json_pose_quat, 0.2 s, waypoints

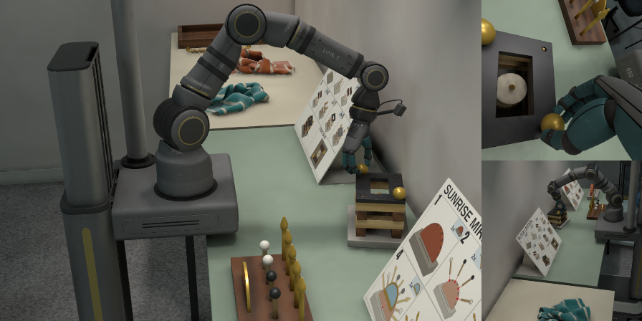R 479 0 143, 29 18 -94, -79 -50 -35, 20, tips 14 24 104, 18 56 104, 3 56 105. Base. Camera 100 -1430 836, 6 91 -42, 100 -8 -3
{"arm": {"position": [0.479, 0.000, 0.143], "rotation": [0.153, -0.862, 0.475, -0.085], "gripper": 0.020, "thumb": [0.014, 0.024, 0.104], "index": [0.018, 0.056, 0.104], "middle": [0.003, 0.056, 0.105]}, "base": [0.000, 0.000, 0.000]}

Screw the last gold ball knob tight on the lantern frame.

{"arm": {"position": [0.479, 0.000, 0.141], "rotation": [0.153, -0.861, 0.478, -0.086], "gripper": 0.010, "thumb": [0.014, 0.028, 0.103], "index": [0.018, 0.053, 0.103], "middle": [0.003, 0.055, 0.104]}}
